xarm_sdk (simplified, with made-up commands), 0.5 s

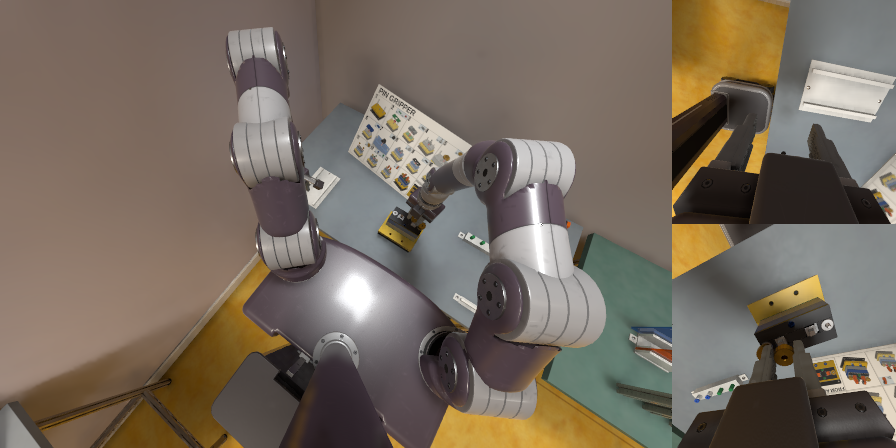R 407 5 177, 0 -1 -100, 21 98 -1, 25. L 264 387 149, 1 0 -100, 100 0 1, 66. Base. Camera -11 35 913, 31 22 -92, 57 -82 0
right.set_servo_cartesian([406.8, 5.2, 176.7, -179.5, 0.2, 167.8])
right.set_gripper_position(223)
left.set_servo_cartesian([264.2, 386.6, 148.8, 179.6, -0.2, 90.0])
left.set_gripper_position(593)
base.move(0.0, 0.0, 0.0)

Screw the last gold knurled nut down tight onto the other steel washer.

right.set_servo_cartesian([411.4, 71.4, 165.9, -180.1, 0.1, 200.9])
right.set_gripper_position(0)
left.set_servo_cartesian([264.0, 386.8, 148.5, 179.6, -0.3, 90.0])
base.move(0.1, 0.2, 0.0)
